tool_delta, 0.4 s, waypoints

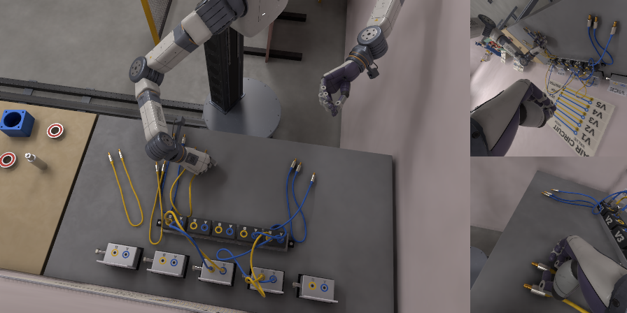R -124 1182 483, 9 94 32, 91 5 -41, 11, tips 17 28 106, 18 65 108, 7 43 74, -10 40 66, -21 39 60. L 268 852 492, -15 -4 -99, 86 -50 -11, 0, tips 14 -46 122, 22 -51 126, 4 -49 125, -13 -51 122, -28 -53 109. Base. Camera 1184, -1 92 38, 100 1 0

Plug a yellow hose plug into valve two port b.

R499499510500500500493t500505500i500494500m500500500r500500500l500500500 L500499501500500500501t504478489i497516493m501505497r500499500l500500500 B500500500
